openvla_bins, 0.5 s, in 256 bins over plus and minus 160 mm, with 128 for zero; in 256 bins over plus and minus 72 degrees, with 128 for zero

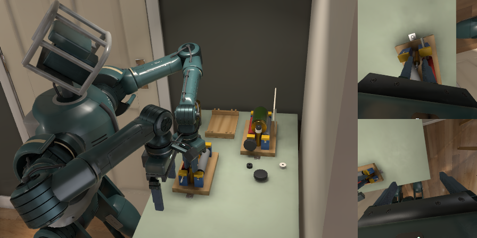R -33 179 1014, 9 85 53, -23 53 -81, 110. L 41 163 1368, 9 84 53, -72 -31 62, 25. Base. Camera 957, -9 -84 -53

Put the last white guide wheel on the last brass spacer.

128 128 128 128 128 128 255 129 117 122 128 128 128 57 128 128 128
